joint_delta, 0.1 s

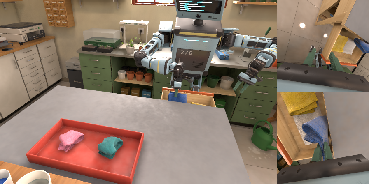R joints 89 29 -83 106 68 -91 -15, 440 -99 837, 1 0 -100, 100 0 1, 10. L joints 123 93 -119 132 -92 57 -133, 335 339 884, 13 -35 -93, 16 -92 36, 46. Torso joints 436. Base. Camera 1543 -146 1476, -85 -18 -50, -22 98 2

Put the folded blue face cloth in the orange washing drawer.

R485497491484482517493491 B500500500
